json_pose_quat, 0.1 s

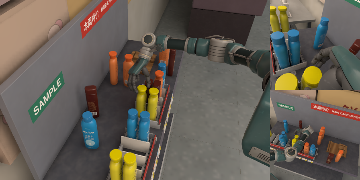R 594 -164 210, -40 18 -90, 42 91 0, 54, tips 15 12 124, 24 81 126, 6 81 126, -10 40 66, -22 39 60. Base. Camera 119 600 975, 42 -63 -65, -83 -56 1
{"arm": {"position": [0.594, -0.164, 0.210], "rotation": [0.222, -0.207, -0.952, -0.048], "gripper": 0.054, "thumb": [0.015, 0.012, 0.124], "index": [0.024, 0.081, 0.126], "middle": [0.006, 0.081, 0.126], "ring": [-0.010, 0.040, 0.066], "little": [-0.022, 0.039, 0.060]}, "base": [0.000, 0.000, 0.000]}

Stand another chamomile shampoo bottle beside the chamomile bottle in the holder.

{"arm": {"position": [0.594, -0.166, 0.211], "gripper": 0.045, "thumb": [0.015, 0.017, 0.124], "index": [0.024, 0.077, 0.126], "middle": [0.006, 0.076, 0.126], "little": [-0.021, 0.039, 0.060]}}
